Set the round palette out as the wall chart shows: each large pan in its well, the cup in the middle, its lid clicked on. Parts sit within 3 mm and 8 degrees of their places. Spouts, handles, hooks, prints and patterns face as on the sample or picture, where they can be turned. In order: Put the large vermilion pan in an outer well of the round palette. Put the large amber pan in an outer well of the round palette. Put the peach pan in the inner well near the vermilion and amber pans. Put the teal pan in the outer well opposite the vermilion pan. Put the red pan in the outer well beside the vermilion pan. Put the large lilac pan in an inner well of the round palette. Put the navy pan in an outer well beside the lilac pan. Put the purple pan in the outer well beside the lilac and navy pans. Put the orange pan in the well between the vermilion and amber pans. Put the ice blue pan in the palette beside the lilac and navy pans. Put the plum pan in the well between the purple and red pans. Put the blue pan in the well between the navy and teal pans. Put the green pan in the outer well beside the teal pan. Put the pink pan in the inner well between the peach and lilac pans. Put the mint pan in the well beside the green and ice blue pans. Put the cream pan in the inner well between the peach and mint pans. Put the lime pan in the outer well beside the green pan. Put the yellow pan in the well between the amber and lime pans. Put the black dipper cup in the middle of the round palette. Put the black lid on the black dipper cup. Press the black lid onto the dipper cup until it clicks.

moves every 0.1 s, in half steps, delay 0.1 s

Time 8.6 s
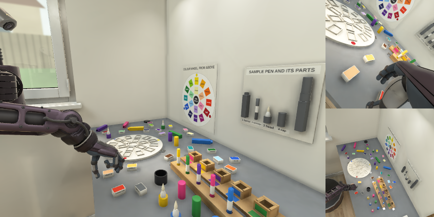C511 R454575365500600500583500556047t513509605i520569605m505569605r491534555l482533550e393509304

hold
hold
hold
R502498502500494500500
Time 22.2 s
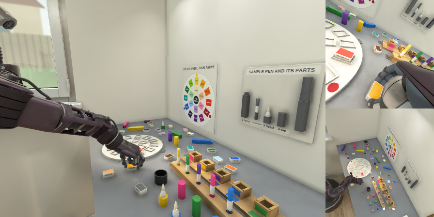C511 R468583391498598519599500512033t513516604i520562605m505562605r492534555l482533549e422512323

R514442540500504500500t501515497i499491499m500492498l501500498
R524440569500506500500i499491498r500500498l501501498
R532450589500510500500r499500498l500500498e554504563
R537464602500512500500r499500498l500500498e564504586
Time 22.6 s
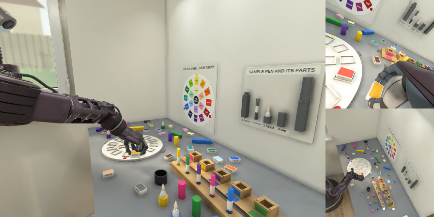C511 R471573400498598519600500509031t513517604i520561605m505561605r492534552l483533547e425512326

R538476608500512500500r500500498l500500498
R536488608500512500500
R538496610500512500500i500493499r500501498l500501498
R536508604500512498500
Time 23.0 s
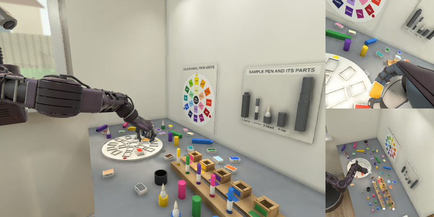C511 R479569421499598519600501501031t513517604i520561605m505561605r492534550l482533545e437513344

R533524600500512498500
R525534577500510498500t500515497r500501498l500501499
R516534548
R506526521500504498500
